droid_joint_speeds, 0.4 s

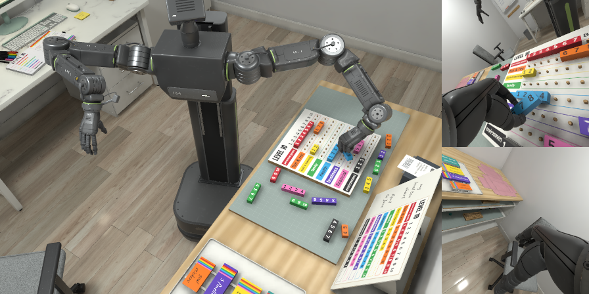R joints 144 76 -130 137 76 -72 63, 420 -258 1084, 0 0 -100, 100 0 0, 81, tips 13 -10 103, 18 89 104, 3 90 105, -11 90 102, -24 88 86. L joints 76 117 -107 79 139 -77 -120, 167 600 896, 2 1 -100, -42 91 0, 8, tips 13 -24 104, 13 -53 105, 6 -37 58, -8 -31 52, -17 -33 47. Torso joints 721. Base. Camera 1250 436 2099, -64 -19 -75, -21 97 -8

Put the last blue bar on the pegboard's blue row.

[0.01, 0.00, 0.01, 0.00, 0.01, -0.01, 0.00, 0.00, 0.000, 0.000, 0.000, 0.000, 0.000, 0.000, 0.000, 0.000, 0.000, 0.000, 0.000, 0.000, 0.000, 0.000, 0.000, -1.35, -0.03, 0.39, 0.14, 0.15, 0.03, -1.51, 1.00, 0.000, 0.000, 0.000, 0.000, 0.000, 0.000, 0.000, 0.000, 0.000, 0.000, 0.000, 0.000, 0.000, 0.000, 0.000, -0.003, 0.000, 0.000, 0.000]
